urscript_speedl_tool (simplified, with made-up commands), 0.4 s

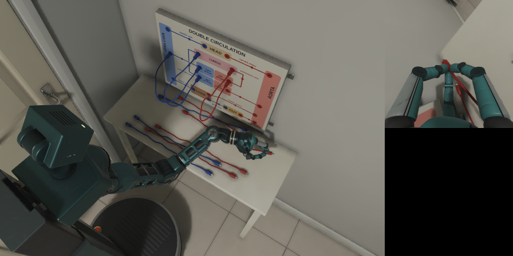R 293 1184 559, 80 59 -12, -55 80 22, 6, tips 0 -10 150, 10 6 151, -10 6 151. Base. Camera 1262, -2 87 50, 100 2 0

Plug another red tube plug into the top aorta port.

speedl(in_tool([0.000, -0.090, -0.086, -0.07, -0.68, 0.15]), a=5)
rq_move(255)
set_thumb([0.000, 0.000, 0.000])
set_index([0.000, 0.000, 0.000])
set_middle([0.000, 0.000, 0.000])
set_base([0.000, 0.000, 0.000])
